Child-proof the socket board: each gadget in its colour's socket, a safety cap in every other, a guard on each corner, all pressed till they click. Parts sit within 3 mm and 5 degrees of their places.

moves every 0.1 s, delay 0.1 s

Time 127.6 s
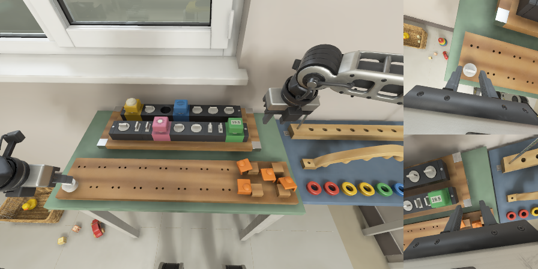C552 R555594336501596528600500498039e612532279 L399617302500594534600500498040e369522234 E502552

R535494459497500500500
R535493460497501500500
R535492461497501500500
R535493460497500500500
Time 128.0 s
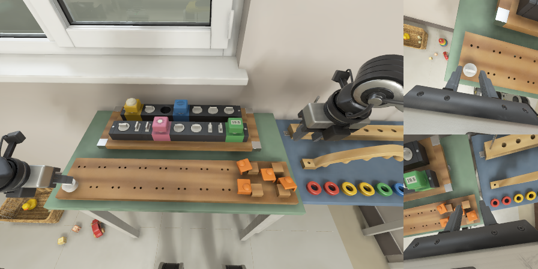C552 R570591318501597525600500497039e625529258 L399617302500594534600501498040e369522234 E502552

R535493460497500500500
R535493460497500500500
R535493461497500500500
R534494462497500500500
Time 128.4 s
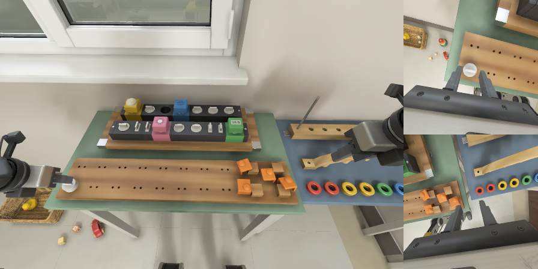C552 R586587300500598521600500497039e629527232 L399617302500594534600500498040e369522234 E502552

R528495469
R520496478498500499500
R510498488
hold
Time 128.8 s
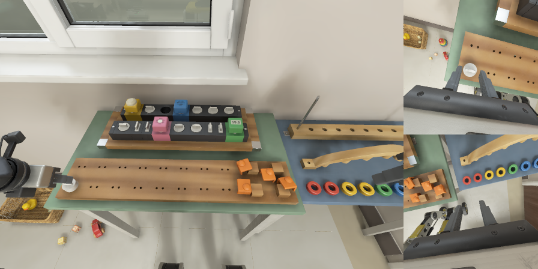C552 R598585287501598518600500498039e626526211 L399617302500594534600501498040e369522234 E502552

hold
hold
hold
L500508500500499499500
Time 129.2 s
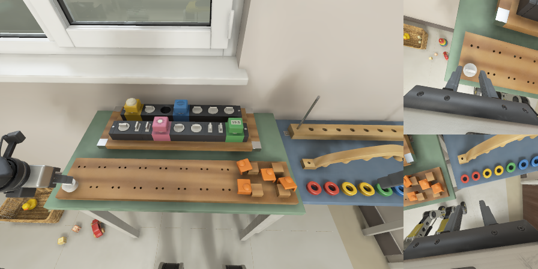C552 R599585286501598517600499497039e626525210 L399617302500594534600501498040e369522234 E502552

L500515500
L501515500
L501510499
L500505500
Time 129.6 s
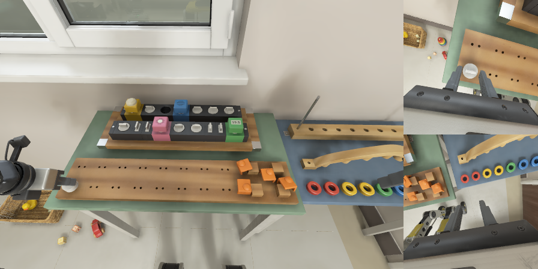C552 R599585286501599517600499497039e626525210 L400622302501594534600500499040e369525236 E502552

L500502500
hold
hold
L500500500500500500460
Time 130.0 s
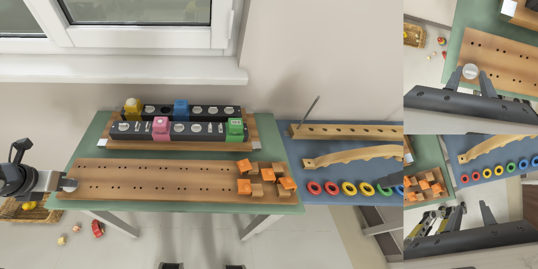C552 R599585286501599517600499497039e626525210 L400623302501594534600500499040e369525237 E502552

hold
hold
hold
L500498500
L500488500
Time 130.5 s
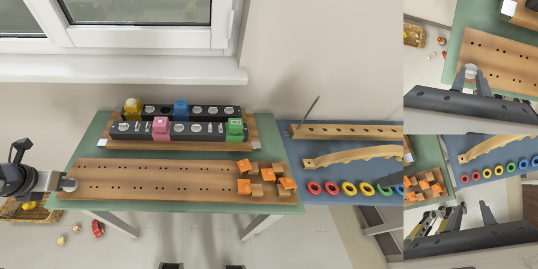C552 R599585286501599517600499497039e626525210 L400623302501594534600500499025e369525237 E502552

L501475502
L508466509
L516464517
L525473526
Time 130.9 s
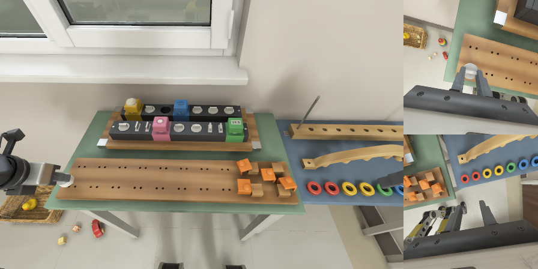C552 R599585286501598517600499497039e626525210 L401613304501594534600500499025e370522234 E502552

L532484533
L534490536
L534491536
L534491536501500500500e512526543
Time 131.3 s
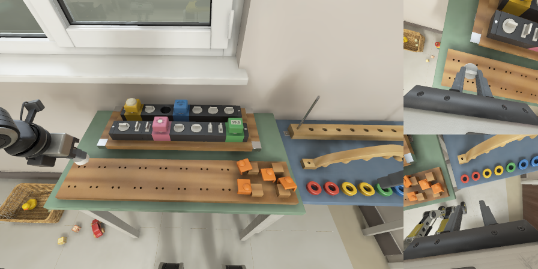C552 R599585286501599517600499497039e626525210 L414604317501594534600500499025e370531245 E502552

Re501503499 L534491536
L534491536
L534492536
L534491536
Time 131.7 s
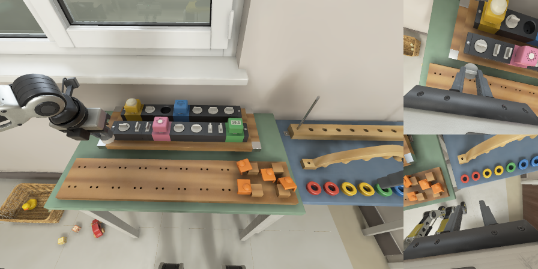C552 R599585286501599517600499497039e626526210 L429601333501594534600500499025e377543264 E502552

L534491536500501500500
L535491536
L535491536
L534491536
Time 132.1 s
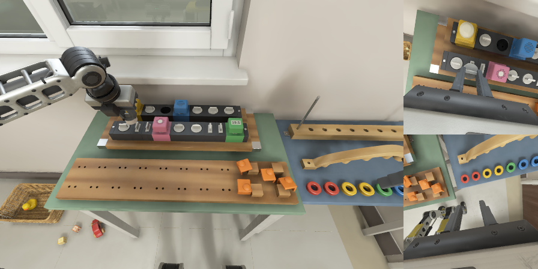C552 R599585286501599517600499497039e626526210 L445597349501594533600500498025e390548283 E502552

L534492535
L533498534e538497528
L530507532e537498523
L520519522
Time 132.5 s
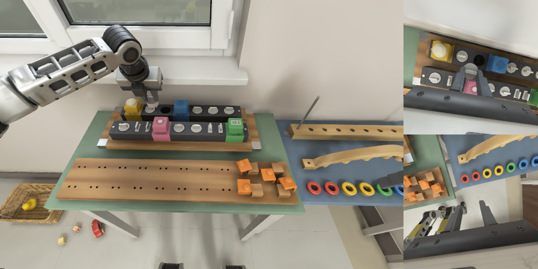C552 R599585286501599517600499497039e626526210 L460594365501594533600500498025e408548297 E502552

L509527510
L502522503
L500510500
hold
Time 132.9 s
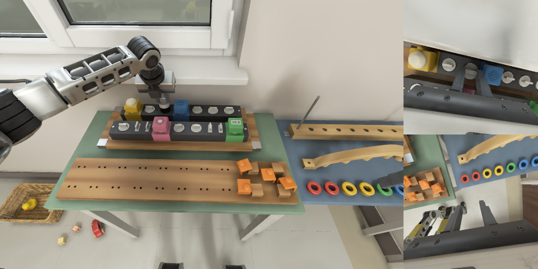C552 R599585286501599517600499497039e626526210 L466603371501594534600500498025e416551300 E502552

L500501500
hold
hold
hold
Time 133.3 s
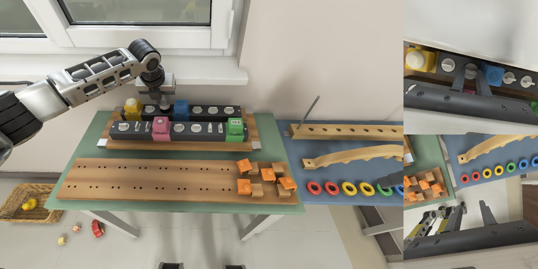C552 R599585286501599517600499497039e626526210 L466603371501594534600500498025e416552300 E502552

L500506500
L500513500500501500500
L500516500
L500515500
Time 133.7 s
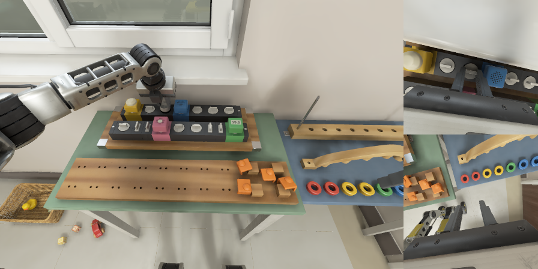C552 R599585286501599517600499497039e626526210 L466607371501594534600500497025e416553299 E502552

L500514500
L500515500
L500517500
L500523499
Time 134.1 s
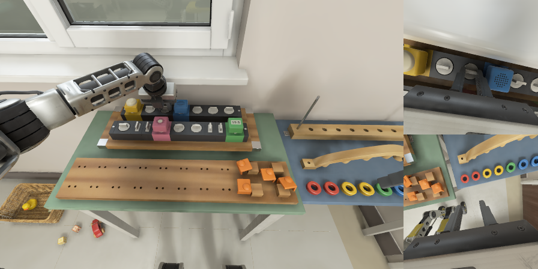C552 R599585286501598517600499497039e626527210 L466612372501594535600500497025e417555299 E502552

L499524499
L499521499498500500500
L500510499
R500500503 L500500500
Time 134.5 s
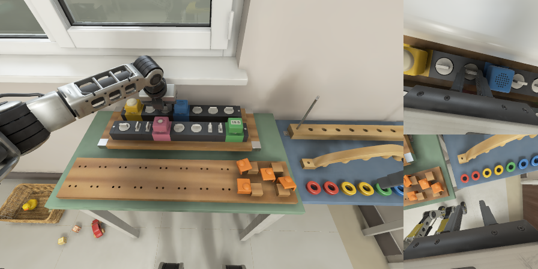C551 R599585286501598518600500497039e626526211 L466612372501593537600500497025e417556299 E502552

L500497500
hold
L500497500
hold
L500497500499500500510
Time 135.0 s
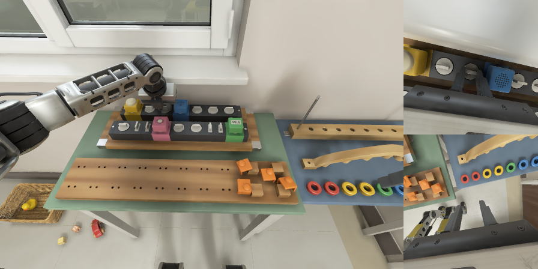C552 R599585286501599517600499497039e626526210 L466612371501594535600500497025e417556298 E502552

hold
hold
hold
L500499499
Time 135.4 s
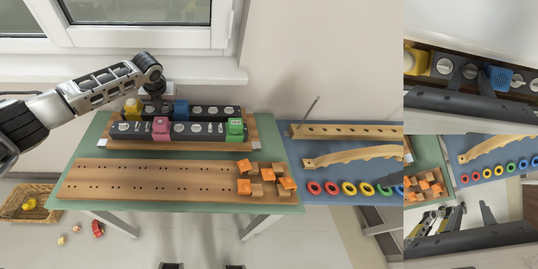C552 R599585286501599517600499497039e626526210 L466611371501594534600500497035e417555299 E502552

L501487499e497492502
L503476498e496487503
L514474488498498499500
L527479478496497497500
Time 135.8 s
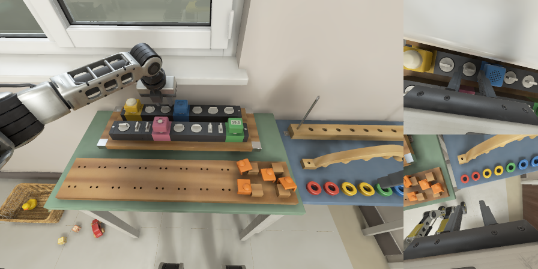C552 R599585286501599517600499497039e626527210 L467604370501594534600500498035e416552300 E502552

L536492471494497497500
L540504468493496497500
L542510467493496496500
L541510467493496496521
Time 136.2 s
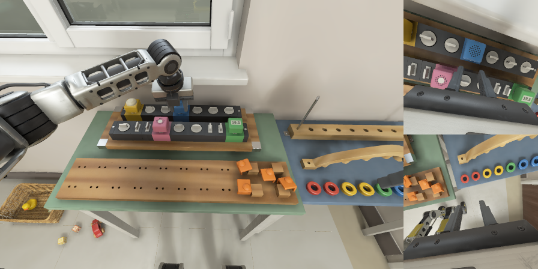C552 R599585286501599517600499497039e626526210 L483602357504597525600495504035e421553301 E502552

L541510467493496496500e521509502
L541510467494496496500
L541509467494497496500
L541509467493497496500
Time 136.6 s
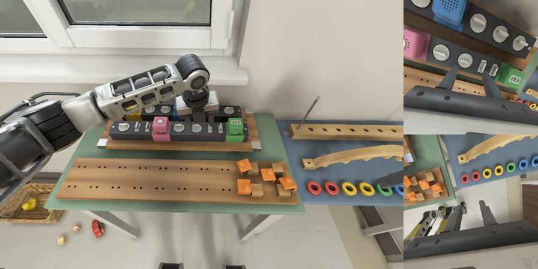C552 R599585286501599517600499497039e626526210 L501606342509598516599489511056e430558302 E502552

L541509467493496496500
L541509467494496496500
L541509467494496496500
L540510468493496496500e527509494
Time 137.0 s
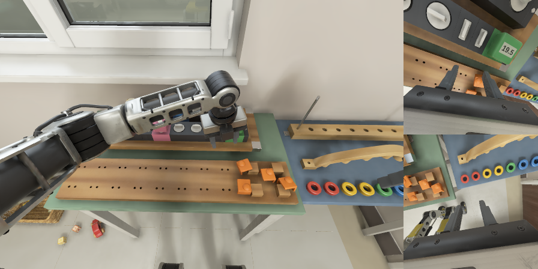C552 R599585286501599517600499497039e626526210 L520610327514599507597485518056e443563300 E502552

L532513474495497496500
L523517481496498497500
L512513491
L504506497
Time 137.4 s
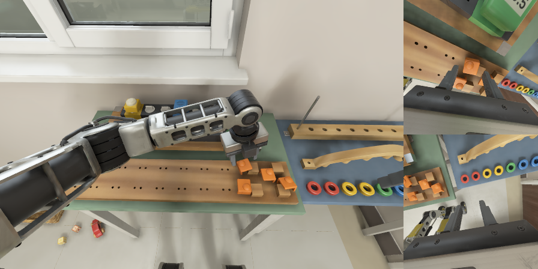C552 R599585286501599517600499497039e626526210 L532616317518598500596482523056e453568297 E502552

L500502500
hold
hold
hold
L501508500
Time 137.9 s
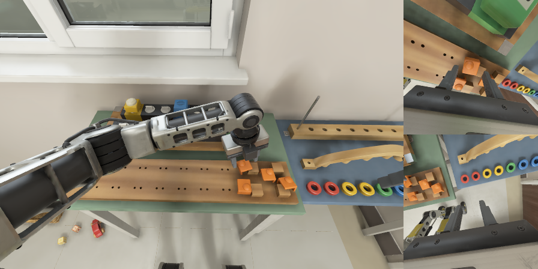C552 R599585286501599517600499497039e626526210 L533617317519598500596482523056e453568296 E502552

L503515501
L503515500
L502510500
L501505500
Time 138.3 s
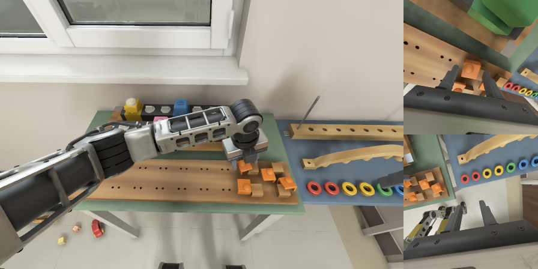C552 R599585286501599517600499497039e626526210 L534622317519598500596482523056e454570295 E502552

L501502500
hold
hold
L500500500500500500460
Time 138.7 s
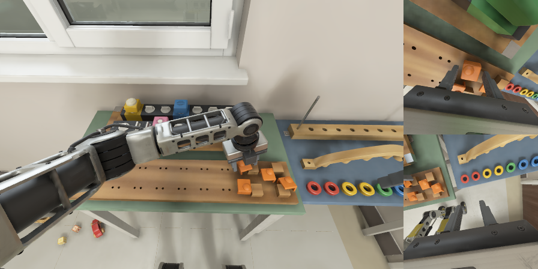C552 R599585286501599517600499497039e626526210 L534624317519598500596482523056e455570295 E502552

L500500500500500500460
L500500500500500500460
L500500500500500500490
L500498500500500500490
L499487500500500500490
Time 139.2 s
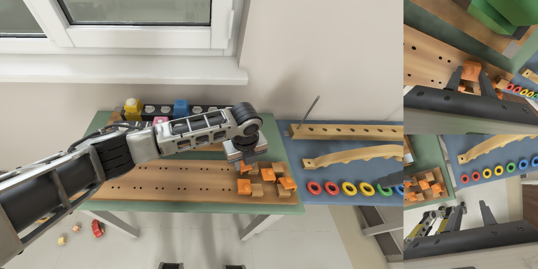C552 R599585286501599517600499497039e626526210 L534624317519598500596482523038e455570295 E502552

L497474501500499500500
L486467503500495501500
L472468505499491501500e476490509
L459480507498488501500
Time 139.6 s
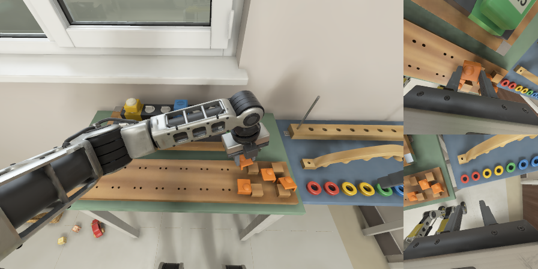C552 R599585286501599517600500497039e626526210 L531614317518598501595482526038e452568297 E502552

L452492509498486502500
L449498509498484503500
L448499509498484503500
L449499509498484502500
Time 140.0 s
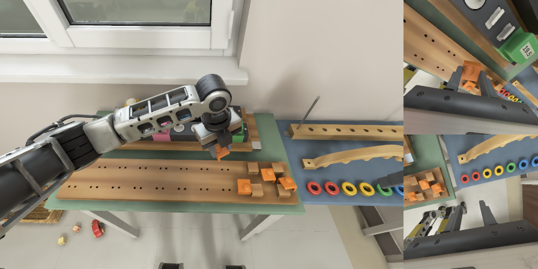C552 R599585286501599517600500497039e626526210 L511608321515599502588485546038e436568297 E502552

L449499509498484502500e461497490
L449498509498485502500e462495489
L449498510499485502500e464495487
L449499509499484503500e466494486
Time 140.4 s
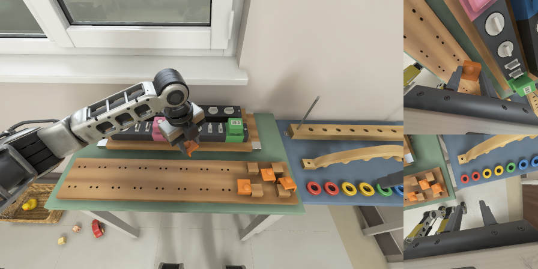C552 R599585286501598517600500497039e626526210 L488607325512599503574489566038e418567292 E502552

L449498509498484503500
L448498509498484502500
L448498509498485502500
L449498509499485502500
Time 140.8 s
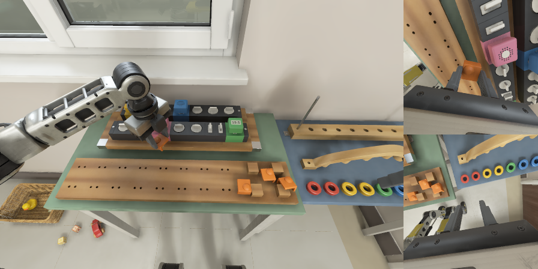C552 R599585286501599517600500497039e626526210 L465607329508600503556493583038e403564286 E502552

L449498509499484502500
L449498509498484502500
L449498509498484502500
L449498509499485502500e482487487
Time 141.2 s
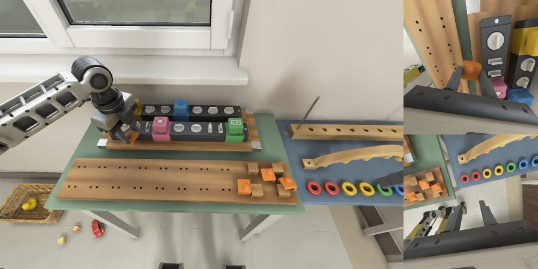C552 R599585286501598517600499497039e626526210 L442606334505600502535496594038e393560278 E502552

L449499509499485503500e485487489
L451505508499484503500e489491490
L455513508499484502500
L470523505499490501500
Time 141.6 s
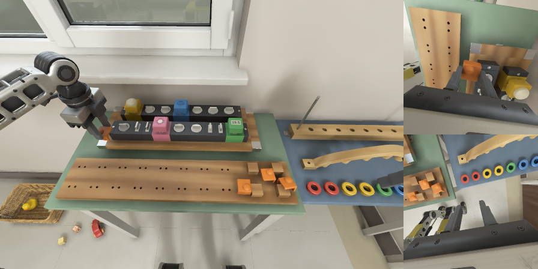C552 R599585286501598517600499497039e626526210 L420606337501600501511499599038e386555273 E502552

L486529502
L497522501
L500510500
hold
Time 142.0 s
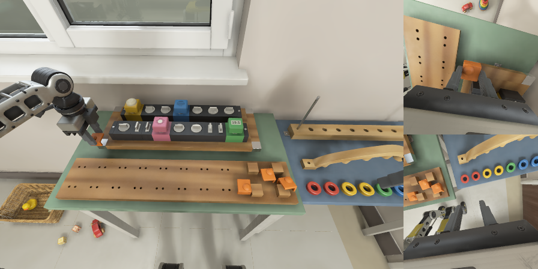C552 R599585286501599517600499497039e626526210 L411616339500600500502500600038e386557271 E502552

L500501500
hold
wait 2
L501506500
L501512501
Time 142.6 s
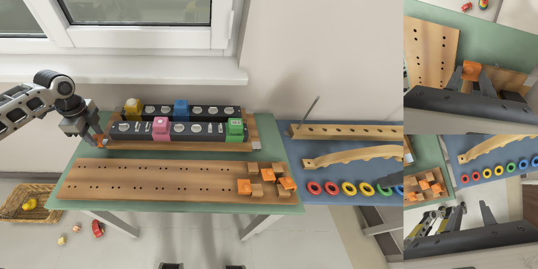C552 R599585286501599517600499497039e626526210 L411617339500600500502500600038e386558271 E502552

L503512502
L504509503
L502508502501500501500
L501510501
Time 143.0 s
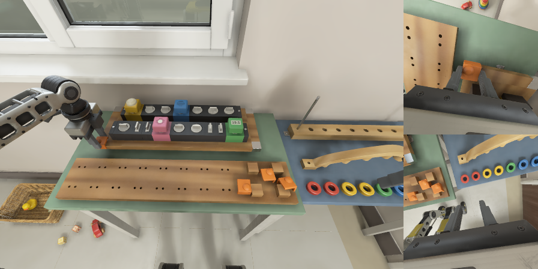C552 R599585286501599517600499497039e626526210 L412622340500600500502500600038e388560272 E502552

L501515501
L501521500
L501522500
L501519501
